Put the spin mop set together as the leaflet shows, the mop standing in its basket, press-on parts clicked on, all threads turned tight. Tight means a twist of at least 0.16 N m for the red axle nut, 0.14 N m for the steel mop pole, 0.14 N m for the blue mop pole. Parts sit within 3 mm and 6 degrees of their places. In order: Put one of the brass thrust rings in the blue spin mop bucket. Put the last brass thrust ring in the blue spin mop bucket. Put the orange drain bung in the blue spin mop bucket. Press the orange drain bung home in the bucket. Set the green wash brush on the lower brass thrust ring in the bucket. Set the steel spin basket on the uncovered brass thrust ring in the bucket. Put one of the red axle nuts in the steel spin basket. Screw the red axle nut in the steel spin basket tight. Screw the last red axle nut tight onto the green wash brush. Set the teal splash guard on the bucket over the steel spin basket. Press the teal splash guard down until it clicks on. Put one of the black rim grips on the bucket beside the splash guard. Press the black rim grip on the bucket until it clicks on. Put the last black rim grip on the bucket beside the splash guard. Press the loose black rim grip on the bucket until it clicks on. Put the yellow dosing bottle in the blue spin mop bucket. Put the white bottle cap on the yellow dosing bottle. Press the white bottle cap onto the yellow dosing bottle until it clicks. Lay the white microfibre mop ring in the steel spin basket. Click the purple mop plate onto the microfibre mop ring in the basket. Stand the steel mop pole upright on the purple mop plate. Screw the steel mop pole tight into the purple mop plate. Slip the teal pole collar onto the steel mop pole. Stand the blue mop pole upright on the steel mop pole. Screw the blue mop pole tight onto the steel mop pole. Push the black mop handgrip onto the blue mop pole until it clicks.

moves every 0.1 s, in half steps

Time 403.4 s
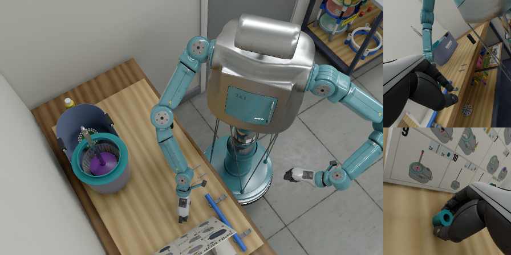C563 R483938366500600500483500401028t515525625i521569626m504567626e462844440 L594894391468594509591534477002t515466624i516441625m506456574e679830422

R499474502t500508498
R495446504
R479426510500496500500i500494498e446446511
R467420519500492500500t500509498e435434520
R451408528500488500500t500510498i500493498e426424534
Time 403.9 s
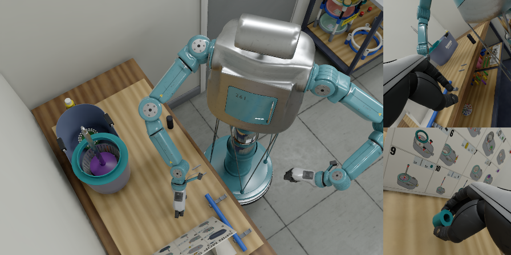C563 R478922369499600499487499401028t515525624i521569625m504567626e451833443 L594894391468594509591534477002t515466624i516441625m506456574e679830422

R444400533501486498500e425418547
R440396535501484498500e432412551
R439396537501484498500t501510498e441410555
R437396536500486500500e452410557
R436396533502486501500e461416561
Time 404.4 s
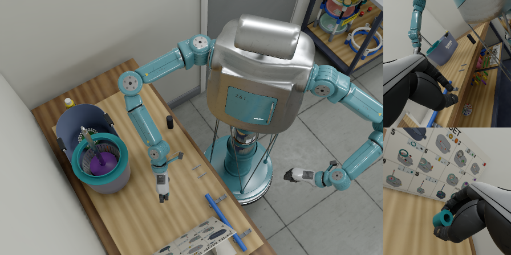C563 R462894379500600499500499400028t515525624i521569625m504567626e434811457 L594894391468594509591534477002t515466624i516441625m506456574e679830422

R436396530503488499500e468438570
R433396526501490498500e473450573
R430396524500490500500
R429398522502492501500
R427398518
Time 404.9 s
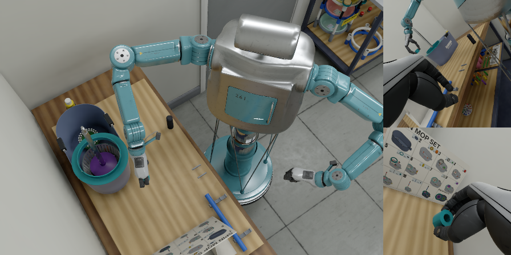C563 R444866385500600500509500400028t515525624i521569625m504567626e427798476 L594894391468594509591534477002t515466624i516441625m506456574e679830422

R425400517500496500500
R425402517
R424402518502496501500
R423404525502494501500
R422408533500492500500e500484519
